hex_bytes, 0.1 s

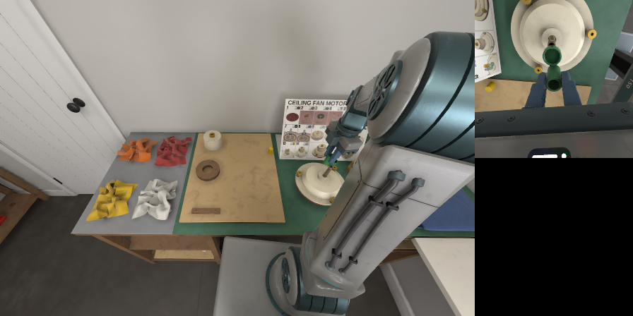R 335 481 407, -1 100 0, 17 0 -99, 21. Base. Camera 717, 0 77 64, 100 0 0

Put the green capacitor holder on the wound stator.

8827FC86B800800800DCC800800800
